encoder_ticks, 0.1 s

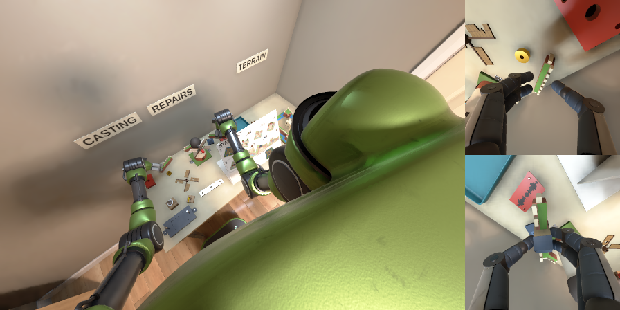R joints 14 11 92 -7 -62 -152, 606 -340 960, 13 16 -98, -80 60 0, 19, tips 0 -18 144, 12 18 146, -12 18 146. L joints -11 24 62 -13 -50 -118, 680 64 891, 12 -42 -90, 80 57 -16, 29, tips 0 23 145, 12 -22 147, -12 -23 146. Torso joints 757. Base. Camera 87 -42 1745, 38 -31 -87, -62 -78 0
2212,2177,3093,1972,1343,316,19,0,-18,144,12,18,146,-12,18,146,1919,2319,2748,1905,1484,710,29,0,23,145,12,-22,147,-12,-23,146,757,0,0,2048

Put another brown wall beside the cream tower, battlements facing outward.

2212,2176,3094,1973,1343,316,4,0,-7,141,12,8,142,-12,7,142,1878,2332,2733,1807,1503,658,29,0,23,145,12,-22,147,-12,-22,146,757,0,0,2048
